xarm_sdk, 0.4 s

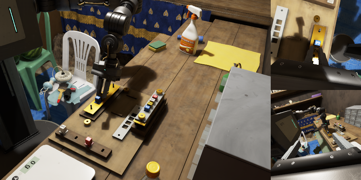R 364 -262 332, -4 98 -20, 100 3 -2, 110. L 474 204 62, 10 -42 -90, -97 -23 1, 17. Camera 1031 -273 655, -49 62 -61, 76 65 5
right.set_servo_cartesian([364.0, -262.1, 331.6, -175.5, -78.6, 87.5])
right.set_gripper_position(850)
left.set_servo_cartesian([474.1, 204.0, 61.7, 179.6, -25.6, -76.3])
left.set_gripper_position(132)

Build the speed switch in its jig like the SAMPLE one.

left.set_servo_cartesian([473.8, 204.2, 66.1, 179.5, -25.7, -76.3])
left.set_gripper_position(232)
